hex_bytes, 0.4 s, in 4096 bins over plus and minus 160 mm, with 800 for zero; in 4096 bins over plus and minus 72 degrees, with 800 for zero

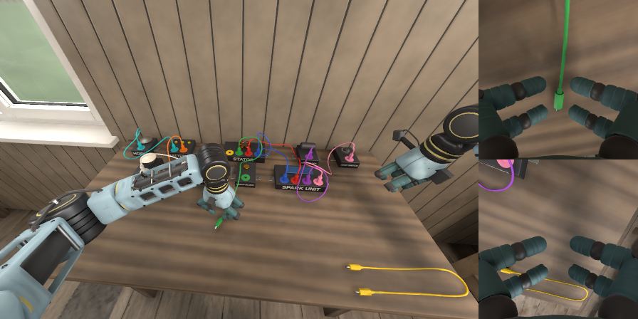R 410 383 314, -5 98 17, 96 1 26, 22, tips 19 -19 109, 19 19 109, -19 19 109, -19 -20 109. L -54 500 303, 2 100 4, 92 -1 -38, 22, tips 19 19 109, 19 -19 109, -19 -19 109, -19 19 109. Base. Camera 527, 0 68 74, 100 0 0

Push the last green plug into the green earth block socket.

800800800800800800CEB8008008008008008008008008008008008007E580F91280E7F285BCD0800800800800800800800800800800800800800800800
